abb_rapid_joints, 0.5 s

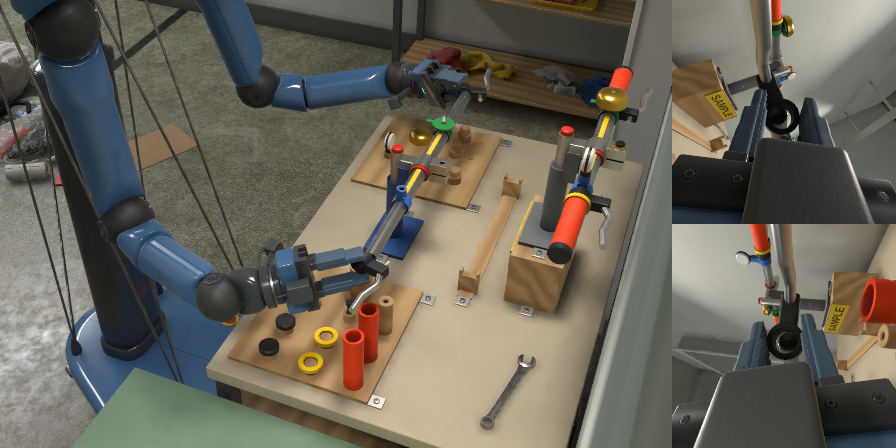R joints 27 9 96 93 -56 0, 633 -291 171, 85 50 18, 25 -7 -97, 32. L joints 26 8 89 110 -58 -27, 622 285 171, 79 -50 36, -49 -14 86, 33. Torso joints 632. Base. Camera 1016 -1218 1088, -32 70 -64, 91 40 -1
T_ROB_R: MoveAbsJ [27.2,8.9,95.9,92.8,-56.4,0.1], vmax, fine, tool0;
T_ROB_R: g_MoveTo 32.2;
T_ROB_L: MoveAbsJ [26.3,8.4,89.2,110.3,-58.3,-26.6], vmax, fine, tool0;
T_ROB_L: g_MoveTo 33.0;
Set_torso [632.3];
Set_base [0.0,0.0,0.0];

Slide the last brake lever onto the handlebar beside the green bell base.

T_ROB_R: MoveAbsJ [26.1,9.6,94.6,93.6,-55.7,-1.1], vmax, fine, tool0;
T_ROB_R: g_MoveTo 0.0;
T_ROB_L: MoveAbsJ [25.3,9.4,87.8,110.7,-58.0,-27.4], vmax, fine, tool0;
T_ROB_L: g_MoveTo 1.3;
Set_base [0.0,-0.1,0.0];
